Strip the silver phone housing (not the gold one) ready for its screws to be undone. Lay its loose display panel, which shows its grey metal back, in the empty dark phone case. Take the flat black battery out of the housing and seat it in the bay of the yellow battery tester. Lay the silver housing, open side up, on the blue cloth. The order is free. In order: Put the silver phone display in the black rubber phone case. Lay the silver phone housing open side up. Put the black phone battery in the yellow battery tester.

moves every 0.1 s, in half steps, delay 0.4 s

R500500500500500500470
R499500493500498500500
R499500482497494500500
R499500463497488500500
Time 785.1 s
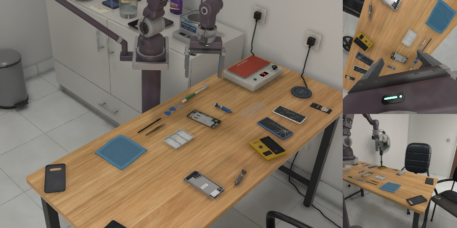C536 R535718607500600500400500499110e505616649

R500502441494480500500
R498512421493472498500
R499530409490468498500
R496556406490468498500
R499582404490468498500
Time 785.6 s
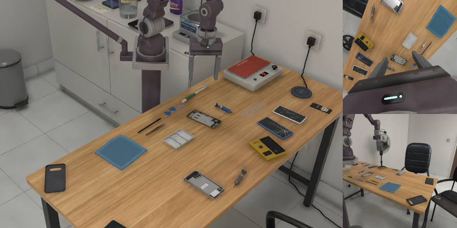C536 R534718602500600499400500493080e506617647

R497600405490468498500
R497608405489468497500
R499610404490466495500
R499610404490468495500
R499612404489468494500
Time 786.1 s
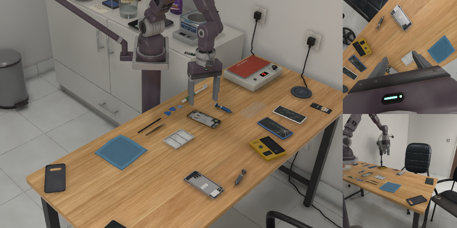C536 R534732578503600493406500465080e511625631

R499610407490468492500
R498608415492470494500
R499600431492476494500
R501580453493484495500
R500554476
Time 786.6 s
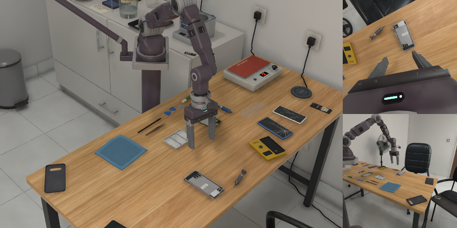C536 R533760554509599488420500440080e513646606

R502530490
hold
hold
hold
hold
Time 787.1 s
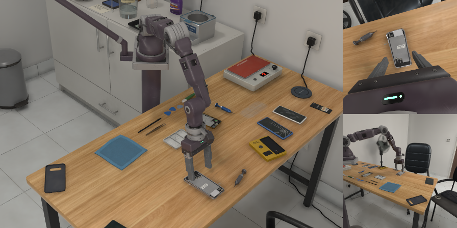C536 R533780541515598486430500428080e508669591

R500512500
R499522499500498500500
R499528499
R500528500
R500522500
R500514500
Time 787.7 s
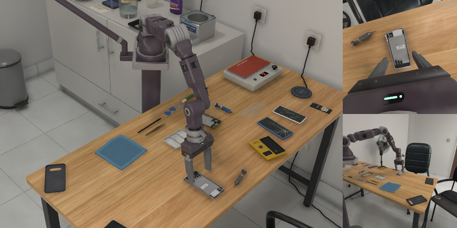C536 R533783541515598485430500428080e509671591

R500508500
hold
hold
R500498500500500500480
hold
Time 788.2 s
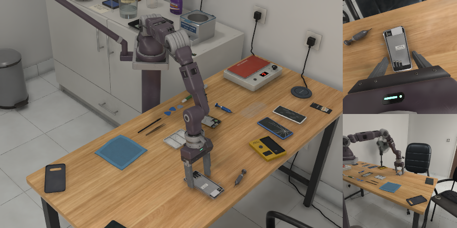C536 R533788541515598486431500428080e509676590

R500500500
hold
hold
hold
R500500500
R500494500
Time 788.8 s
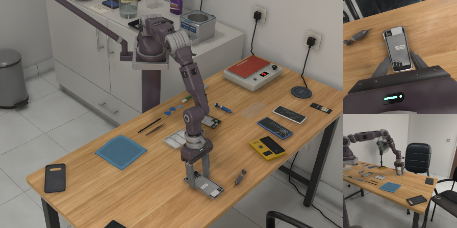C536 R533788541515598486431500428065e509676590

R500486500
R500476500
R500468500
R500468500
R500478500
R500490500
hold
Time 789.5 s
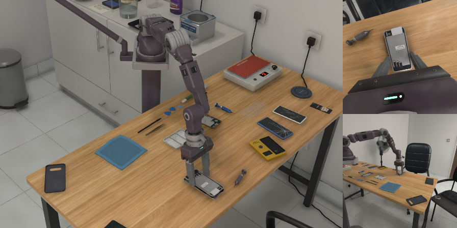C536 R533786541515598485431500428065e509674590

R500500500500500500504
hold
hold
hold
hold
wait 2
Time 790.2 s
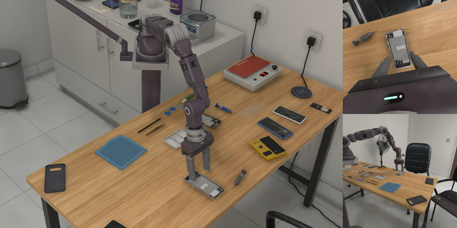C536 R533781541515598485431500428066e508670591

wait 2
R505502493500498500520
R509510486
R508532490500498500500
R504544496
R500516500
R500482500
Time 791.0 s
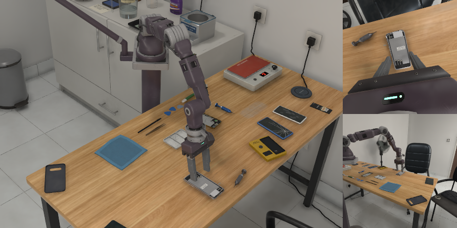C536 R533781540515598486431500427060e508670591

R500486500
R500514500
R500526500
R500520500
hold
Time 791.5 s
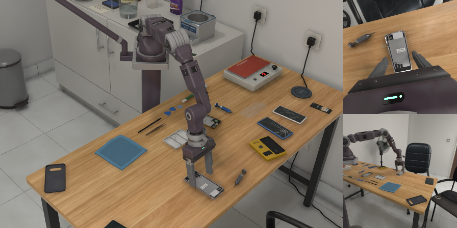C536 R534784539515598486432500427080e509674590

hold
hold
R500502500500500500480
hold
R500500500
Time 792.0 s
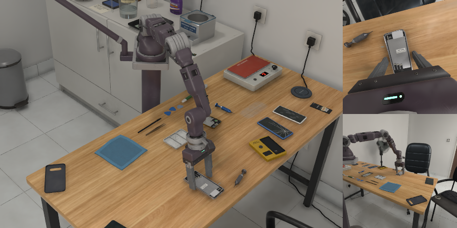C536 R534788539515598486432500427080e509677589

hold
hold
hold
R500498500
R500492500
R500480500
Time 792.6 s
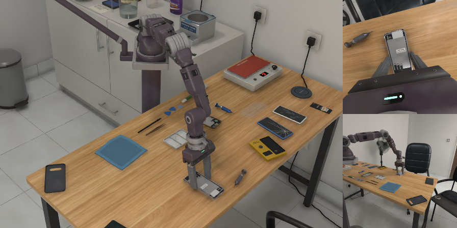C536 R534788539515598486432500427065e509677589

R500470500
R500466500
R500474500
R500482500
hold
hold
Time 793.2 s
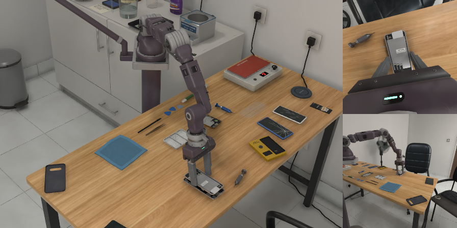C536 R534783539515598485432500427065e509673590

hold
R484500501500502500500
R465498500500504500500
R433496501500510500500
R405494503500514500500
R384496506500516500500
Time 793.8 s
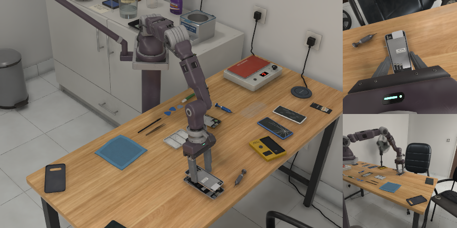C536 R534781539515598486432500427065e508671591

R375494506501516501500
R371496507501518501500
R370496505501518501500
R370498505500518500500
R368498504500518500500
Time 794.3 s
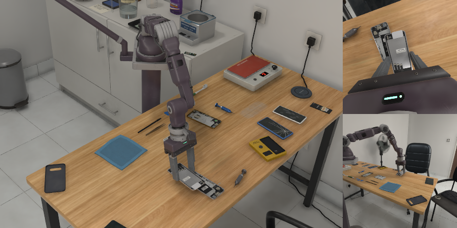C536 R515780540514598484425500433065e497666590

R368498504500520500500
R370500505501518501500
R370500505500518503500
R371502504500518503500
R370502505500518500500
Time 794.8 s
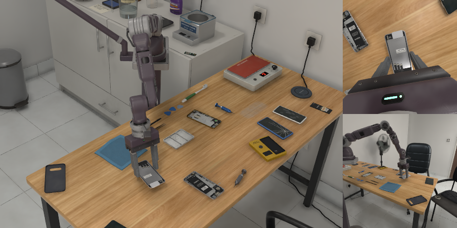C536 R478779541512598482415500447065e470664591

R370504505500518500500
R370508505499518501500
R368510504500520503500
R370510505500520503500
R377510504499518501500
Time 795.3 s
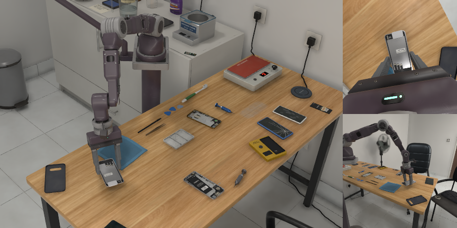C536 R448779542509598481408500460065e453667595

R395510504499514501500
R418510502500510503500
R450506499500508503500
R476504500
R493502498
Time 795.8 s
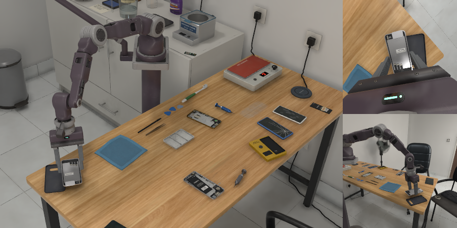C536 R414781544505598480403500476065e435679601

hold
hold
hold
hold
R501508501
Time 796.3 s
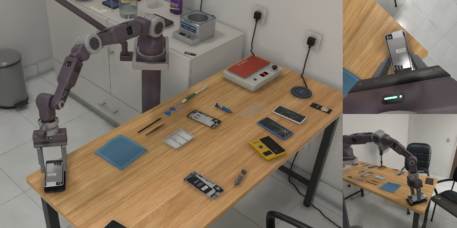C536 R402783544503598479402499482065e431687603

R503518503
R501522501
R500520500
R500514500
R500510500
R500506500
